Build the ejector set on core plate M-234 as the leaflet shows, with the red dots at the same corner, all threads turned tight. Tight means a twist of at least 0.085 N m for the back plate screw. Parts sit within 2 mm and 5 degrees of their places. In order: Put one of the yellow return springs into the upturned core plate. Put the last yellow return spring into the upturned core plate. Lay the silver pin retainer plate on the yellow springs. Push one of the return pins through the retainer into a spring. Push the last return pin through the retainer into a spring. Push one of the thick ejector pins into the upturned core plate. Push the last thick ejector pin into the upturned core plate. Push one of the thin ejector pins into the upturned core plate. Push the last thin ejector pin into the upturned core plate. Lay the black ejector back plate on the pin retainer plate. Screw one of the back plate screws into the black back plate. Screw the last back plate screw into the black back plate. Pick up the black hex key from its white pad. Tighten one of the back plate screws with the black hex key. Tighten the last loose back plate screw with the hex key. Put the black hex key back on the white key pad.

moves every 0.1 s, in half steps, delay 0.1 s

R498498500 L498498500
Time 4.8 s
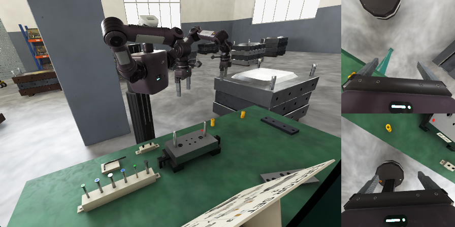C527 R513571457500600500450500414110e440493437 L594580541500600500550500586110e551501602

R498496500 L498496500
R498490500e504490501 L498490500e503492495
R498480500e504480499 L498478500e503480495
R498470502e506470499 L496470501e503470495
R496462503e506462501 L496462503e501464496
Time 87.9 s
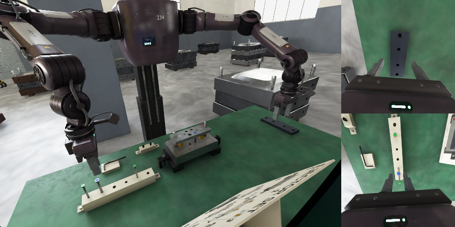C527 R435587339500600500543500410027e386481383 L636605430500600500407500462078e598493481

R491504498
hold
hold
hold
R498514502
R498530502
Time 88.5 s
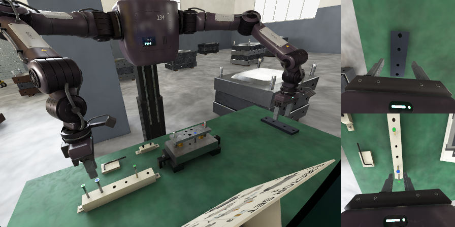C527 R434588338500600500543500410027e386482383 L636605430500600500407500462078e598493481

R498534502
R498530502
R498522500
R498514500
R498506502
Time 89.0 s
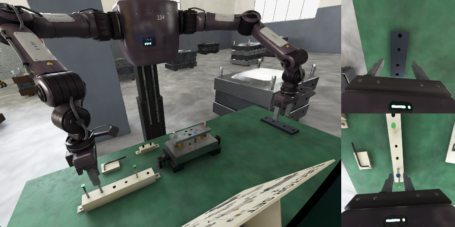C527 R434596338500600500543500410027e388485381 L636605430500600500407500462078e598493481

hold
hold
R498498502500500500473
hold
hold
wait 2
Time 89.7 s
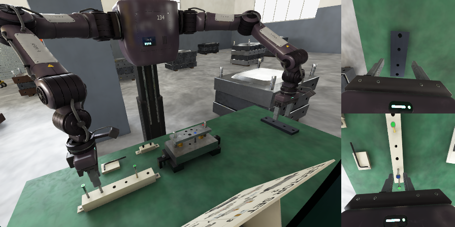C527 R434597338500600500543500410023e388486381 L636605430500600500407500462078e598493481

hold
hold
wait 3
R498476502
R498452502
R501440504
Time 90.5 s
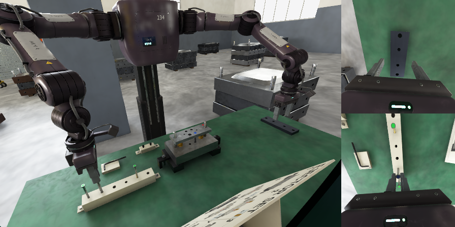C527 R434594338500600500543500410011e387485382 L636605430500600500407500462078e598493481

R505438507
R521438514
R537442523
R555448532
R569454541
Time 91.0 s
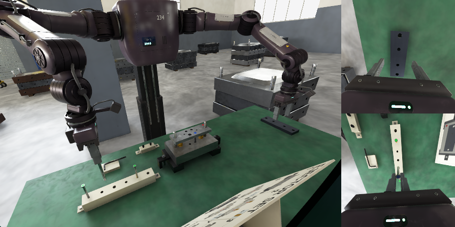C527 R440577342500600500543500409011e385480384 L636605430500600500407500462078e598493481

R581458547
R583464551e549484478
R583468551e557478479
R583468551e566464481
R583470551e570468482
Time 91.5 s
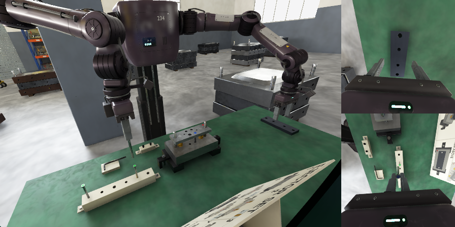C527 R463567355500600500543500410011e395475379 L636606430500600500407500462078e598493481

R586470552e575468485
R584474553e580466490
R583476551e580474494
R585478550e583486496
R585478550e584490500
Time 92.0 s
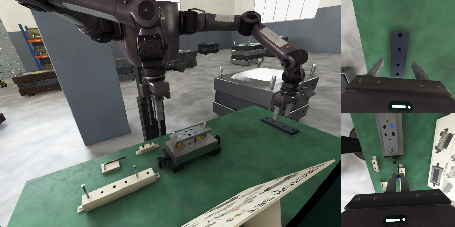C527 R487560368500600500543500410011e415466376 L636606430500600500407500462078e598493481

R583482551e585476510
R579486550e582478514
R563492541e570492513
R547500530
R528502517
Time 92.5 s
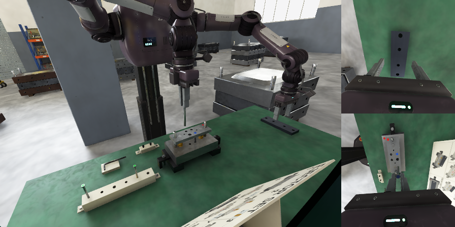C527 R508557381499600500543500410011e437462378 L637606431500600500407500462078e599493481

R514502511
R503500506500500498500
R498500502
hold
hold
R496518501
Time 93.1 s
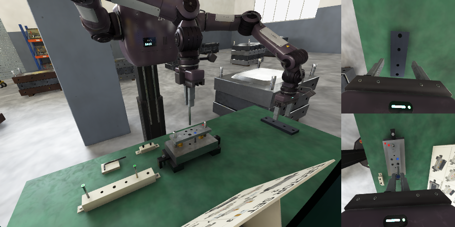C527 R512557382500600500543500410011e441463379 L636605430500600500407500462078e599493481

R496538501
R496548501
R496544501
R496532503
R496520503
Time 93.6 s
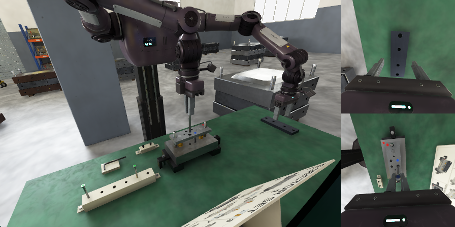C527 R512567382500600500543500410011e443468378 L636606430500600500407500462078e599493481

R496514503
R496512503
hold
hold
hold
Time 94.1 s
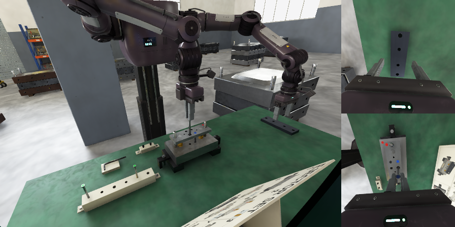C527 R512571383500600500543500410011e444470377 L636605430500600500407500462078e599493481

hold
hold
R496498501
hold
R496498501
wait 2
R496514501
R498530500
R498538500e516522501
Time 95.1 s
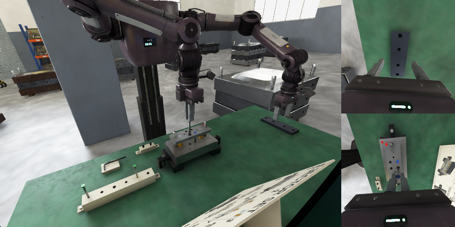C527 R512573382500600500543500410011e444471377 L636605430500600500407500462078e599493481

R498538500e515518501
R496532501
R496526503
R496522503
R496522501
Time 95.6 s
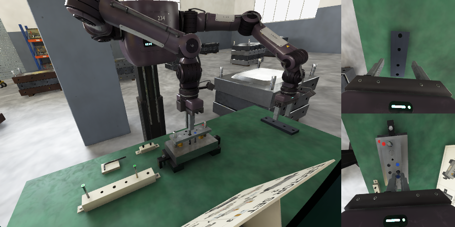C527 R512583383500600500543500410011e446476377 L636606430500600500407500462078e599493481

R496522501
R498522502
R498520500
R496518501500500500510
hold
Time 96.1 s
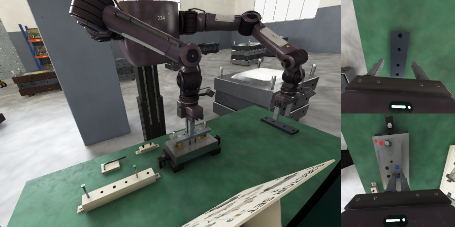C527 R512589382500600500543500410011e448480377 L636606430500600500407500462078e599493481

hold
R498500500
hold
hold
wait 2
R494476499
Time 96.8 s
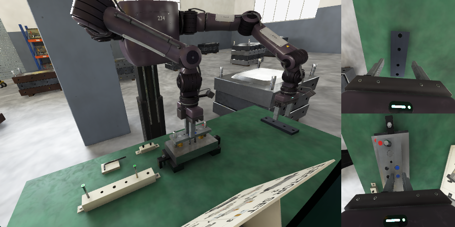C527 R512590382500600500543500410021e448481377 L636605430500600500407500462078e598493481

R487452496500500500503
R473446485e471460496
R457454476
R438468463
R426484454
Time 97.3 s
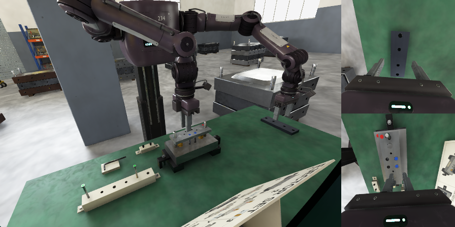C527 R507580379500600500543500410024e441474376 L636606430500600500407500462078e599493481

R414498448
R410508444e430494495
R410516444
R410520446
R410524448e429526502
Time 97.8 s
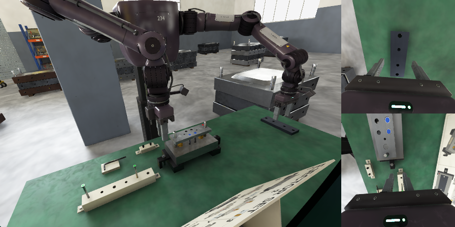C527 R484580365500600500543500410024e420471374 L636605430500600500407500462078e599493481

R413526450e429538504
R427526459e444540505
R443522470e466526505
R464514483e484508503
R480506492
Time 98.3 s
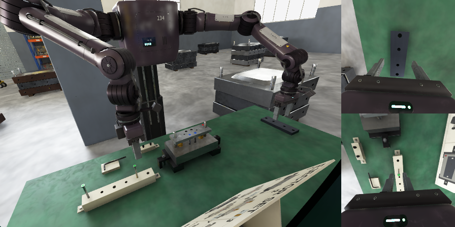C527 R463587353500600500543500410024e403479376 L636605430500600500407500462078e598493481

R493502497
R496500501
hold
hold
R498514500
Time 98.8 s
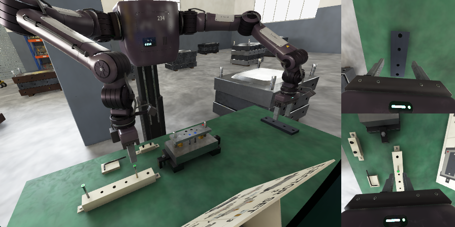C527 R461588351500600500543500410024e402479376 L636605430500600500407500462078e598493481

R498530500
R498536500
R498532502
R496524503
R496514503
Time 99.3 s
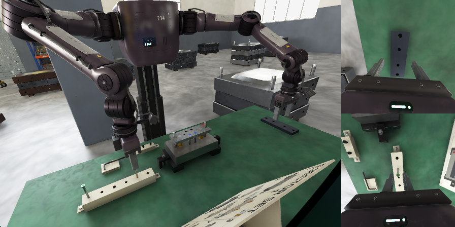C527 R461596351500600500543500410024e404483375 L636606430500600500407500462078e598493481

R498506500
hold
hold
R498500502500500498475
hold
hold
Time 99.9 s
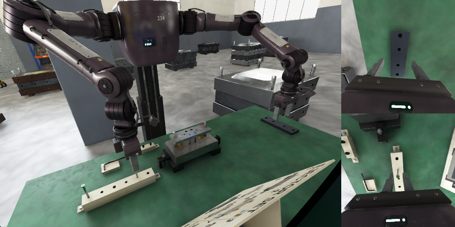C527 R461597351500600500543500410024e404484375 L636605430500600500407500462078e598493481

R496498501
hold
hold
hold
hold
R498474502
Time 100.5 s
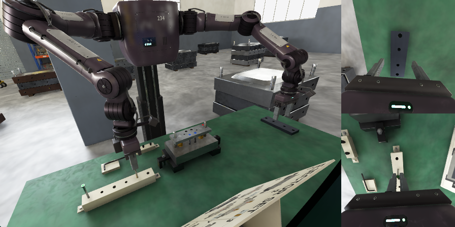C527 R461597351501600500543500410009e404484375 L636605430500600500407500462078e598493481

R498450502
R498438502e493468505
R501432506e497466505
R513426514e501466504
R527426523
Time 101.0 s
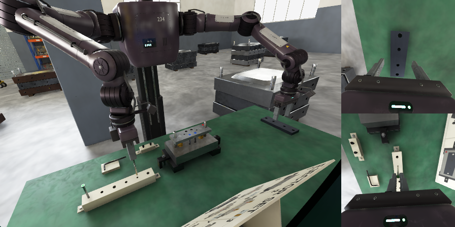C527 R461585352501600500543499410009e401478377 L636606431500600500407500462078e599493481

R544430538
R559436550
R567446558
R571454561
R574460563e572478494
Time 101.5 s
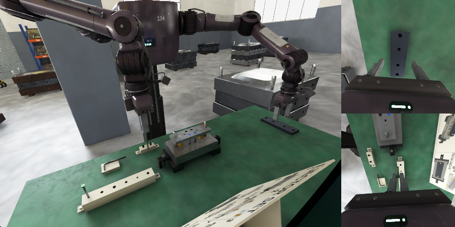C527 R475566362501600500543499410009e406470376 L636605430500600500407500462078e599493481

R576466565e577466499
R578472564e585464506
R578476564500500500500e587478507
R579482562e587490509
R577490560
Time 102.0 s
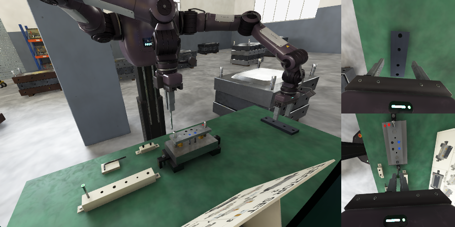C527 R497558379500600499543500410009e427462377 L636606430500600500407500462078e598493481

R565498548
R548502535
R529504523
R514504511
R505500505
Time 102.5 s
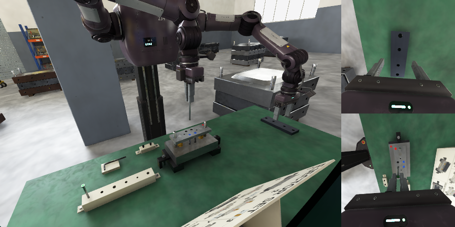C527 R514557391500600500542500409009e444463379 L636606430500600500407500462078e599493481

hold
hold
R498520500
R498540500
R496548501
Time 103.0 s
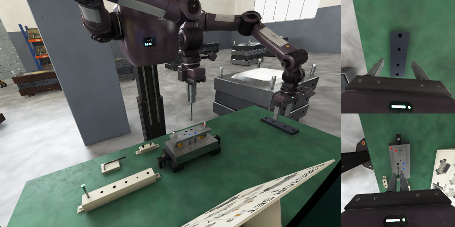C527 R515559391500600500542500409009e445464379 L636605430500600500407500462078e599493481

R496544501
R496532501
R496520501
R496514503
R498510502
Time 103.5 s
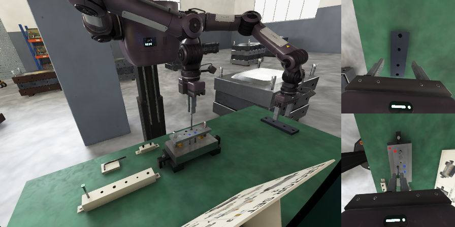C527 R515570391500600500543500409009e447470378 L636606430500600500407500462078e599493481

R498506500
hold
hold
hold
R496514501e509504502
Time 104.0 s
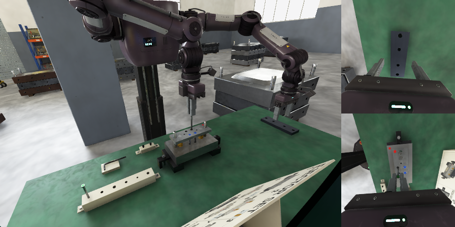C527 R515571391500600500543500409009e448472378 L636606430500600500407500462078e599493481

R496530501e515512503
R496538503
R496538503
R496532501
R496524501
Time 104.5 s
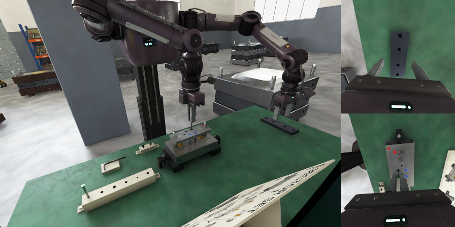C527 R515580391500600500543500410009e450475378 L636606430500600500407500462078e598493481

R496522501
R498522500
R498522500
R496522503
R496520503
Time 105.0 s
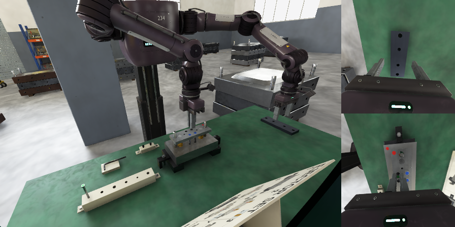C527 R514587391500600500542500409009e451480378 L636605430500600500407500462078e599493481

R498516500500500500510
R498510500
hold
hold
hold
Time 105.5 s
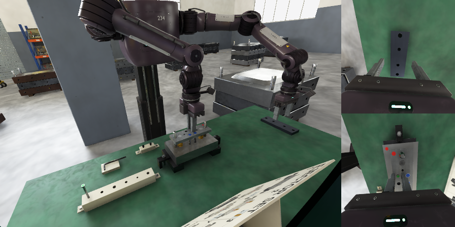C527 R515590391500600500543500410019e452482378 L636605430500600500407500462078e598493481

hold
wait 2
R491478498
R484456493500500500505
R470452483e468462492
R452458473
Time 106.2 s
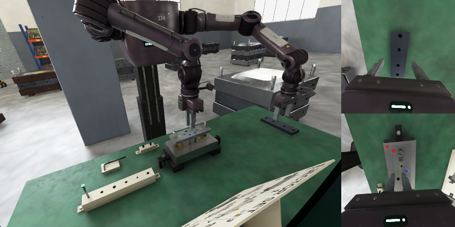C527 R513584390500600500543500410019e450479378 L636606430500600500407500462078e598493481

R433466460
R421476450
R412486446
R410492444e415486494
R412496444e425486501
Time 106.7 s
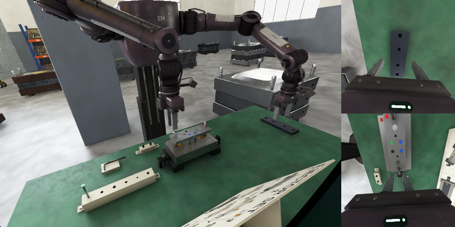C527 R493577377500600500543500410024e430472374 L636605430500600500407500462078e599493481

R410500446
R410502446
R410504444
R410508444e425526511
R410510444e423536515
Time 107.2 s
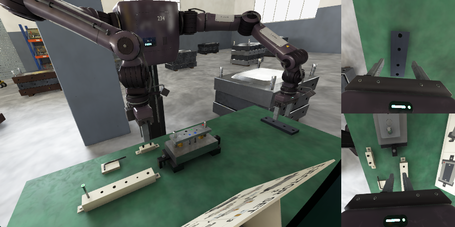C527 R469578362500600500543500410024e407471376 L636605430500600500407500462078e599493481

R410512444e436530517
R412510444
R412512444e453518519
R410516446e461522518
R412516446e472514514
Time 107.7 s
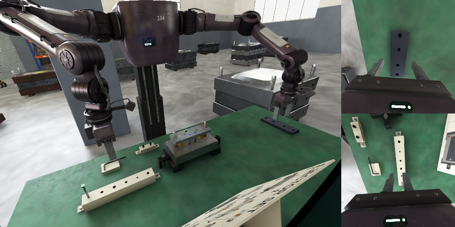C527 R444582347500600500543500410024e389478381 L636606430500600500407500462078e598493481

R416518447e478518511
R433522458e489524504
R451520471
R470514483
R484508493
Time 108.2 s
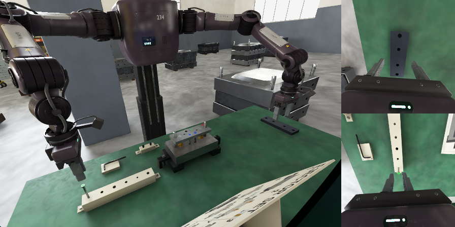C527 R426587335500600500543500410024e382483385 L636605430500600500407500462078e598493480

R491504498
R496500501
hold
hold
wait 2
R501500504
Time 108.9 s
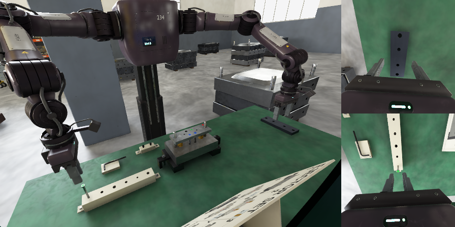C527 R424588334500600500543500410024e382483385 L636605430500600500407500462078e598493480

hold
R500498502
hold
hold
R498516502
R498530502
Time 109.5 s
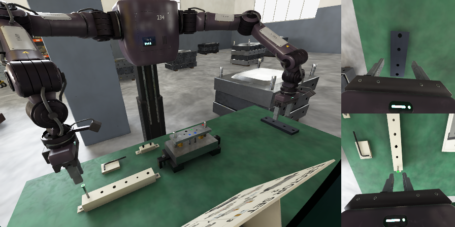C527 R425588334500600500543500410024e382483385 L636605430500600500407500462078e598493480

R498534500
R498530500
R498524502
R498516502
hold
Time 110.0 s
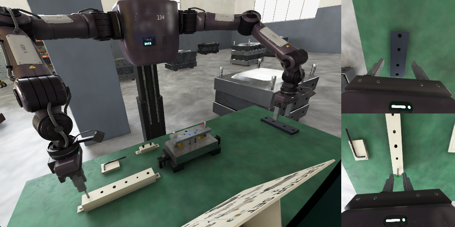C527 R425597334500600500543500410024e385487383 L636605430500600500407500462078e598493480

hold
R500498502500500498476
hold
R498500502
hold
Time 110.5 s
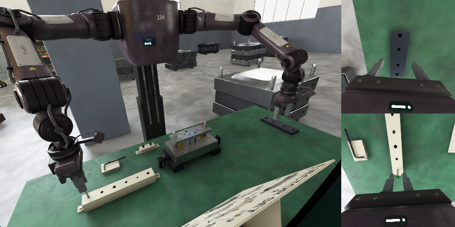C527 R425597334501600500543500410024e385487383 L636605430500600500407500462078e598493481

hold
hold
R498498502
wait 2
R498476502
R498452502
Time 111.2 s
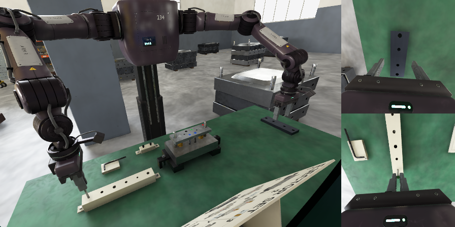C527 R425597334501600500543500410009e385487383 L636605430500600500407500462078e598493480

R501438504
R505438507
R520440517
R536446526e509478496
R554452536
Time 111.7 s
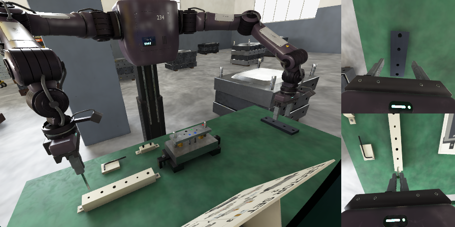C527 R428581336501600500543499409009e380482386 L636605430500600500407500462078e598493481

R568456546
R576460552
R578464556
R580468556e546484477
R580472556e554480475
